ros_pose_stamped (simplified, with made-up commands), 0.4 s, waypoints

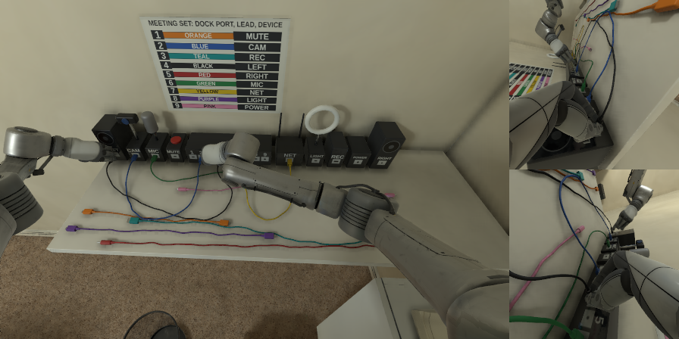R 719 135 46, 62 -3 -78, 5 100 0, 0, tips 16 38 135, 17 61 136, 7 48 71, -11 45 63. L 738 538 44, 62 -6 -78, 9 100 -1, 0, tips 17 -40 135, 17 -62 136, 7 -48 69, -11 -46 61. Base. Head 0 47. Camera 136 4 632, 68 0 -73, 0 -100 0
right_pose: {position: {x: 0.7185, y: 0.1352, z: 0.0457}, orientation: {x: 0.022, y: 0.944, z: -0.008, w: 0.329}}
right_gripper: {position: 0.0000}
right_thumb: {thumb_x: 0.0165, thumb_y: 0.0382, thumb_z: 0.1348}
right_index: {index_x: 0.0172, index_y: 0.0612, index_z: 0.1358}
right_middle: {middle_x: 0.0072, middle_y: 0.0476, middle_z: 0.0707}
right_ring: {ring_x: -0.0111, ring_y: 0.0451, ring_z: 0.0630}
left_pose: {position: {x: 0.7375, y: 0.5381, z: 0.0438}, orientation: {x: 0.040, y: 0.942, z: -0.018, w: 0.332}}
left_gripper: {position: 0.0000}
left_thumb: {thumb_x: 0.0167, thumb_y: -0.0396, thumb_z: 0.1345}
left_index: {index_x: 0.0171, index_y: -0.0621, index_z: 0.1362}
left_middle: {middle_x: 0.0070, middle_y: -0.0483, middle_z: 0.0694}
left_ring: {ring_x: -0.0108, ring_y: -0.0464, ring_z: 0.0613}
base: {forward: 0.0000, left: 0.0000, turn_left: 0.000}
head: {pan: -0.001, tilt: 0.819}

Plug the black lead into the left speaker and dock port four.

right_pose: {position: {x: 0.7224, y: 0.1343, z: 0.0447}, orientation: {x: 0.022, y: 0.944, z: -0.008, w: 0.329}}
right_thumb: {thumb_x: 0.0184, thumb_y: 0.0512, thumb_z: 0.1309}
right_index: {index_x: 0.0190, index_y: 0.0488, index_z: 0.1315}
right_middle: {middle_x: 0.0072, middle_y: 0.0486, middle_z: 0.0687}
right_ring: {ring_x: -0.0111, ring_y: 0.0461, ring_z: 0.0610}
left_pose: {position: {x: 0.7418, y: 0.5368, z: 0.0447}, orientation: {x: 0.040, y: 0.943, z: -0.017, w: 0.331}}
left_thumb: {thumb_x: 0.0187, thumb_y: -0.0514, thumb_z: 0.1305}
left_index: {index_x: 0.0190, index_y: -0.0500, index_z: 0.1321}
left_middle: {middle_x: 0.0069, middle_y: -0.0482, middle_z: 0.0690}
left_ring: {ring_x: -0.0108, ring_y: -0.0458, ring_z: 0.0616}
base: {forward: 0.0001, left: 0.0000, turn_left: 0.000}
head: {pan: -0.002, tilt: 0.819}
